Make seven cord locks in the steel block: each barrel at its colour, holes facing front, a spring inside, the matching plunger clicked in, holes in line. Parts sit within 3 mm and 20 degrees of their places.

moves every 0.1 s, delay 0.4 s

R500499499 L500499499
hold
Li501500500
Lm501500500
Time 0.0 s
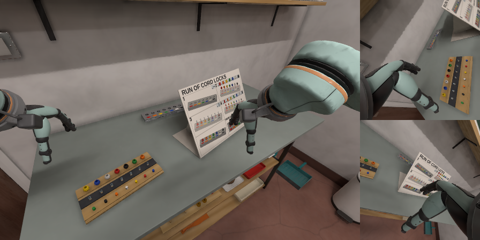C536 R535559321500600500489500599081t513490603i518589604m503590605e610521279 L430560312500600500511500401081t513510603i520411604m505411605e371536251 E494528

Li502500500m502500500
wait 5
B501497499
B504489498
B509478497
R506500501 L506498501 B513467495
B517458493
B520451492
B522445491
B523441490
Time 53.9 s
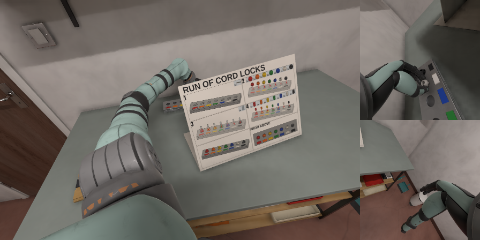C543 R600556230500600500588500547081t513490603i518589604m503590605e590518144 L509617420499600500407499464013t512473604i520447605m506449605e450570351 E562539

hold
Lm500499500
L500493498
L498486497
L491481492500502500500
L483479485500503500500
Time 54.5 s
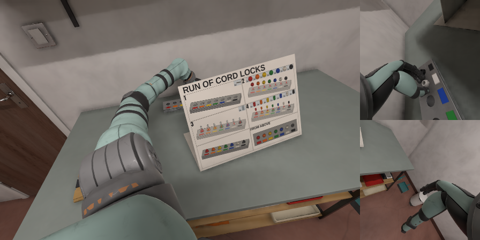C543 R600556230500600500588500547081t513490603i518589604m503590605e590518144 L509617420499600500407499464019t512476604i520444605m506445605e450570351 E562539

L473482476500505500500
L465487470500506499500
L461491467499507499500e457495479
L462493467499507500500e462502477
L467494471499507501500
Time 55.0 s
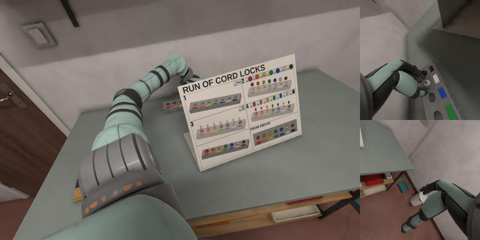C543 R600556230500600500588500547081t513490603i518589604m503590605e590518144 L504609415499600500406499467020t512476604i520444605m506444605e438564348 E562539

L472495476499506501500
L479496482499505500500
L486497487499504500500
L493498493499503500500
hold
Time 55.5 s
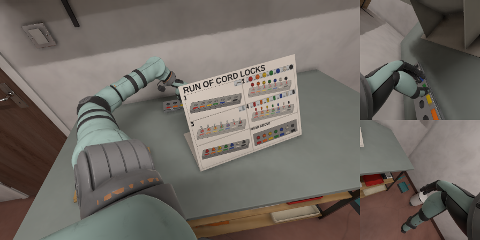C543 R600556230500600500588500547081t513490603i518589604m503590605e591518145 L487606400500600501403500477020t512476604i520444605m506444605e421564338 E562539

L499498499
hold
B500500501
B499498509
B497493524
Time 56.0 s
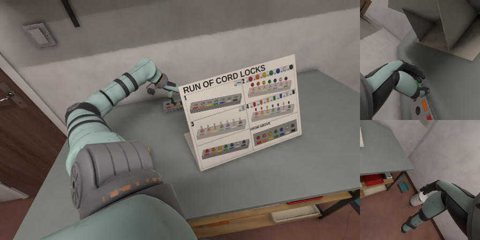C543 R600556230500600500588500547081t513490603i518589604m503590605e591518145 L480605395500600500401500484020t512476604i520444605m506444605e416565334 E562539

B494489540
B493486553
B492484562
B491482565
B492483563
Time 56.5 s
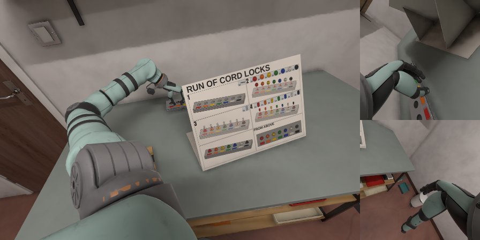C543 R600556230500600500588500548081t513490603i518589604m503590605e591518145 L480605394500600500401500483020t512476604i520444605m506444605e414564330 E562539

B493485556
B494488544
B496492529
B498497513
hold
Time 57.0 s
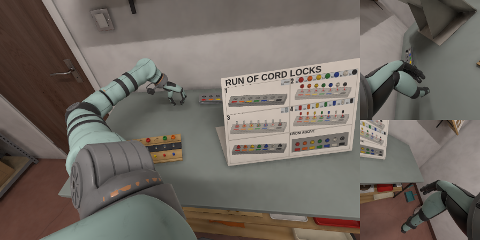C543 R600556230500600500588500547081t513490603i518589604m503590605e591518145 L480605395500600500401500484020t512476604i520444605m506444605e417565334 E562539

hold
hold
hold
hold
L494498494
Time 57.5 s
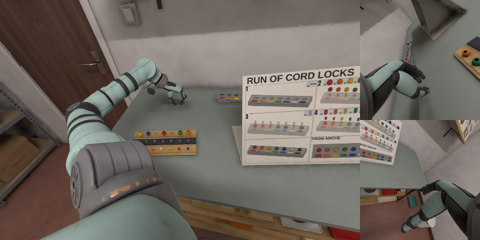C543 R600556230500600500588500547081t513490603i518589604m503590605e591518145 L480605395500600500401500484020t512476604i520444605m506444605e416565334 E562539

L488499489
L479500482500503500500
L471501475500507500500
L465502469500510500500
L460503465499512500500
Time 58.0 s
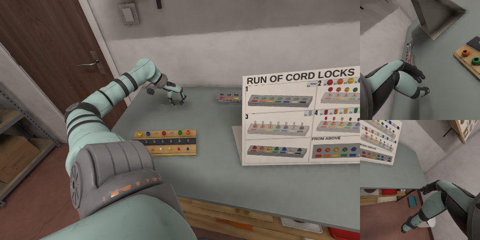C543 R600556230500600500588500547081t513490603i518589604m503590605e590518145 L478605394500600500401500484020t512476604i520444605m506444605e414565331 E562539

L458503463499513500500
L458504464499513500500
L463505468499513500500
L470507473499513500500
L481510483499511500500
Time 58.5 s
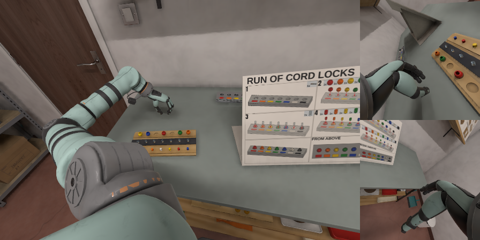C543 R600556230500600500588500547081t513490603i518589604m503590605e591518145 L461607378500600501400500499020t512476604i520444605m506444605e402568315 E562539

L491511492499508500500
L497507497499505501500
L499501498500502501500
hold
hold
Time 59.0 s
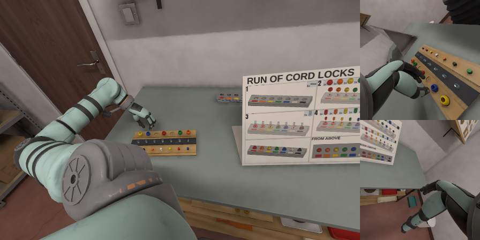C543 R600556230500600500588500547081t513490603i518589604m503590605e591518145 L446612365501600500402501521020t512476604i520444605m506444605e398569306 E562539

hold
hold
L499503500
L499507500
L499508500
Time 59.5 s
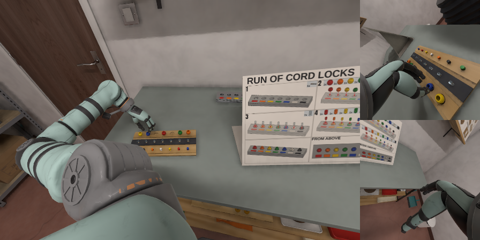C543 R600556230500600500588500547081t513490603i518589604m503590605e591518145 L445613365500600500403500524020t512476604i520444605m506444605e398569306 E562539

L500508500
L500507499
L499506499
hold
L500499499
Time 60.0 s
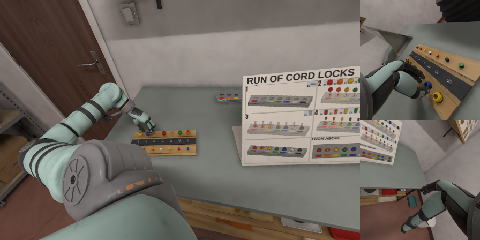C543 R600556230500600500588500547081t513490603i518589604m503590605e591518145 L445616365500600500403500524020t512476604i520444605m506444605e398571306 E562539

hold
hold
Lt500497500i500503500m500502500
Lt500495500i500505500m500504500
Li500505500m500504500
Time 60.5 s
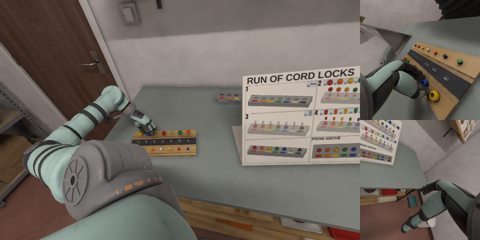C543 R600556230500600500588500547081t513490603i518589604m503590605e591518145 L445619365500600500403500524020t512477604i520444605m506444605e399573306 E562539

Lt500495500i500505500m500504500
Lt501500500i499500500m500504500
Li500500499m500505500
Lt501497499i500503499m499500500
Lt500496499m500498500
hold
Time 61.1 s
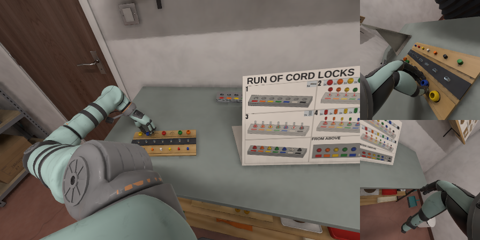C543 R600556230500600500588500547081t513490603i518589604m503590605e591518145 L445619365500600500403500524013t512474605i520448606m506449605e399573306 E562539

hold
hold
L499497499
L499495499
L500490499
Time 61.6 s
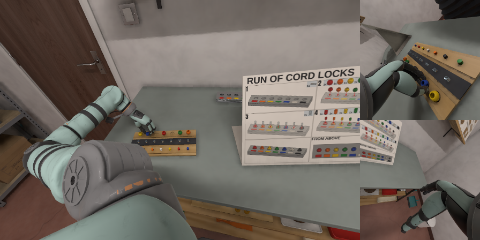C543 R600556230500600500588500547081t513490603i518589604m503590605e591518145 L445619365500600500403500524013t512474605i521448606m506449605e399573306 E562539

L502484499500499500500
L510479503500497500500
L522477507500495500500
L535484512500492500500
L545491516500490499500
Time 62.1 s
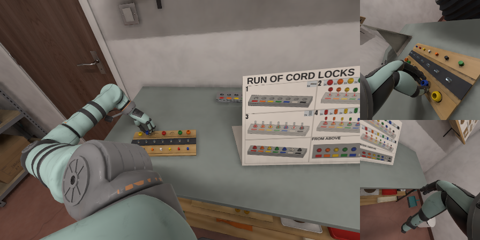C543 R600556230500600500588500547081t513490603i518589604m503590605e591518145 L445617365500600500403500524013t512474605i521448606m506448605e399572306 E562539

L550496518500490499500
L551498519501490499500
L550498519501489500500e522503528
L550497518501489500500e525502529
L551498518501489499500
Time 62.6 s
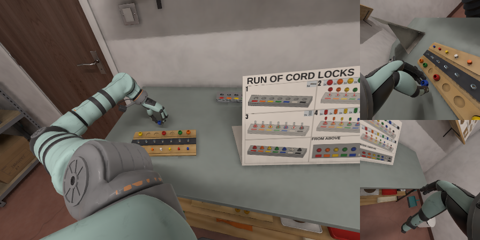C543 R600556230500600500588500547081t513490603i518589604m503590605e591518145 L466609373500600499400500509013t512474605i521448606m506448605e403568318 E562539

L551498518501489499500
L550498518501490499500
L550498518501490499500
L551498518501489499500
L551497519501489499500
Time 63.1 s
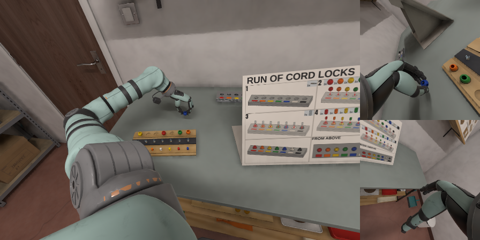C543 R600556230500600500588500547081t513490603i518589604m503590605e590518145 L491609383499600499400499490013t512473605i521448606m506448605e414568331 E562539

L550497519501489499500e545503521
L550498519502489499500e547510517
L550498518502489499500e550512514
L551498518501490499500e554514510
L551497518501490499500
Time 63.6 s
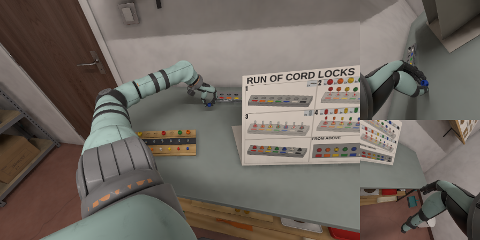C543 R600556230500600500588500547081t513490603i518589604m503590605e590518145 L521609395499600498405499469013t512473605i521448606m506448605e439564348 E562539

L552498518502489500500
L552498518502489500500
L550498517502489499500
L545499514502490500500
L538501511502490500500
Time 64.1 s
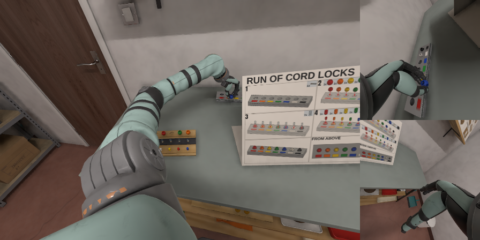C543 R600556230500600500588500547081t513490603i518589604m503590605e590518144 L546609405500600499412499453013t512473605i521448606m506448605e462569353 E562539

L523504506502491500500
L510507502502493500500
L503505500
hold
hold
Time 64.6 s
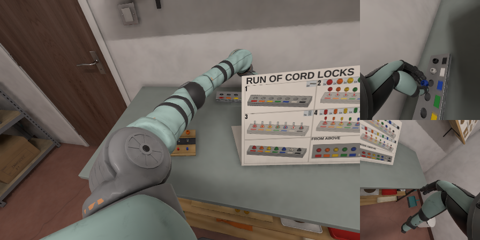C543 R600556230500600500588500547081t513490603i518589604m503590605e589518144 L570611414500600499424500435013t512473605i521448606m506448605e499566349 E562539

hold
hold
hold
hold
L498498497
hold
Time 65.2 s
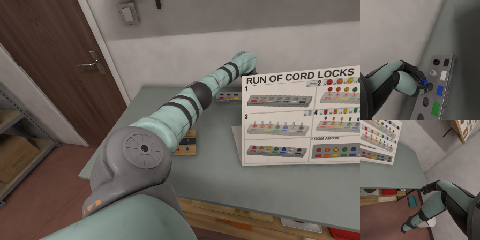C543 R600556230500600500588500547081t513490603i518589604m503590605e590518144 L571612415500600500426500433013t512473605i521448606m506448605e501566348 E562539

hold
hold
L498503499
L498507500499500500500
L498508499
L499507498
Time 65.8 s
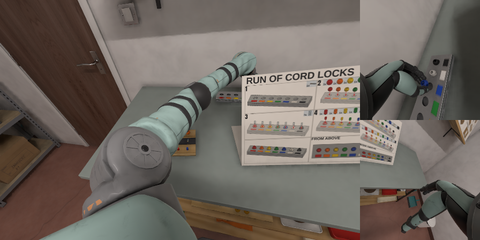C543 R600556230500600500588500547081t513490603i518589604m503590605e590518144 L571612415500600500426501433013t512473605i521448606m506448605e500567348 E562539

hold
L499499498
hold
hold
Lt501498500i499501500
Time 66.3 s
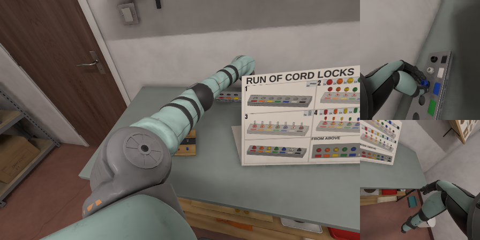C543 R600556230500600500588500547081t513490603i518589604m503590605e590518144 L571617415500600499425500433013t512474605i521448606m506448605e502567347 E562539

Lt501500500i500500501
Lt500501500i500499500m500499500
Lt500502500i500498500m500498500
Lt500502500i500497499m500497500
Lt500503500i500496500m500496500
Lt500504500
